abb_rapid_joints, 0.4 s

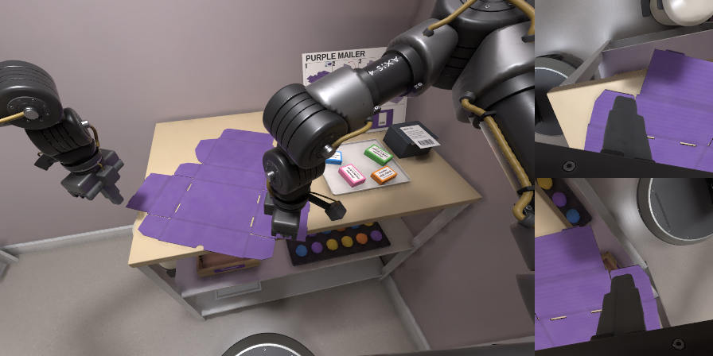R joints 109 7 -105 127 -69 8 134, 371 -62 953, 0 0 -100, -97 26 0, 0. L joints 107 48 -112 108 -78 8 43, 493 352 943, 0 0 -100, 96 -28 0, 0. Torso joints 716. Base. Head -4 49. Camera 129 -6 1410, 66 -4 -75, -7 -100 0
T_ROB_R: MoveAbsJ [108.7,6.8,-104.5,127.0,-69.3,7.8,134.1], vmax, fine, tool0;
T_ROB_R: g_MoveTo 0.0;
T_ROB_L: MoveAbsJ [107.3,48.1,-112.0,108.4,-77.9,8.3,42.7], vmax, fine, tool0;
T_ROB_L: g_MoveTo 0.0;
Set_torso [716.4];
Set_base [0.0,0.0,0.0];
Set_head [-3.7,48.6];

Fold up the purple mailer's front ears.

T_ROB_R: MoveAbsJ [106.3,6.2,-106.1,126.5,-69.0,4.9,134.9], vmax, fine, tool0;
T_ROB_L: MoveAbsJ [107.9,47.3,-114.9,109.5,-75.0,7.8,44.2], vmax, fine, tool0;
